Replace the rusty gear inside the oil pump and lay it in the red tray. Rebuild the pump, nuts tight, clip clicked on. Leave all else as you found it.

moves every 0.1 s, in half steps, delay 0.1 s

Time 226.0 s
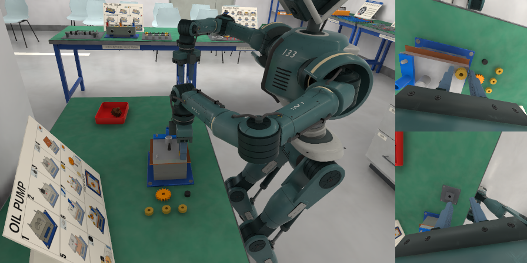C532 R493606530500600500581500559040e535558591 L493635432500600500532500405034e534576368

L500500500502388499500
L500500500500388500500e502504499
L500500500500390500500
L500500500500390500500
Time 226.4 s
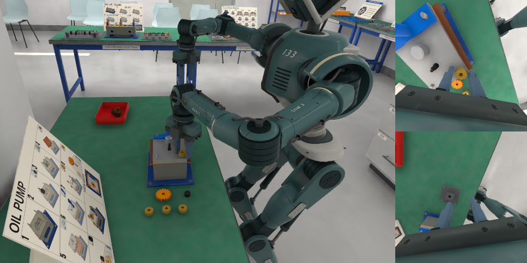C532 R493606530500600500581500559040e535558591 L493634431500600500592500461034e534578368

L500500500502390499500
L500500500502388499500
L500500500500390500500e500506503
L500500500500390500500
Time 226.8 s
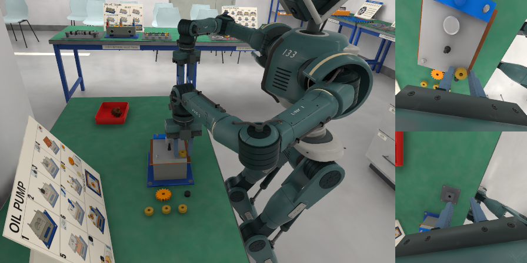C532 R493606530500600500581500559040e535558591 L493634431500600500591500541034e534580369

L500500500500390500500
L500502500500388500500
L500500500500388500500e501508502
L500500500502388499500
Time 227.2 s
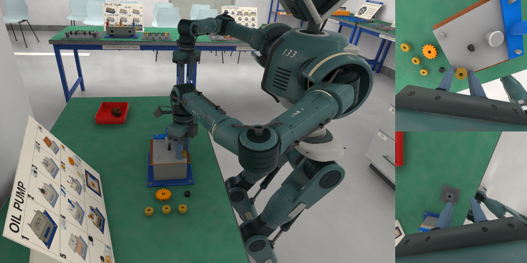C532 R493606530500600500581500559040e535558591 L493635431500600499531501595034e535583369

L500500500503388500500
L500500500501390502500
L500500500500390500500
L500500500500388500500e501508502
